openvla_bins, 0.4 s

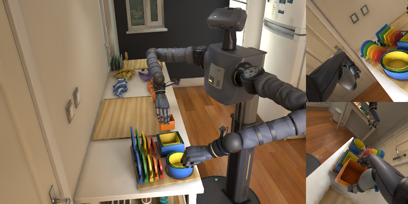R 71 88 1452, 6 89 45, 15 44 -89, 78, tips 15 1 125, 21 94 126, 4 94 125, -13 94 122, -28 91 108. L 145 262 1066, -26 79 56, 95 31 0, 0, tips 21 -44 80, 17 -47 124, 6 -43 75, -10 -40 66, -22 -38 60. Base. Camera 894, -5 -89 -45

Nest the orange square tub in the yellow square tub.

137 157 76 127 120 125 168 128 128 128 128 128 128 128 128 128 128 128 128 128 128 128 128 128 128 128 128 128 0 128 128 128 128 128 128 128 128 128 128 128 128 128 128 128 128 128 128
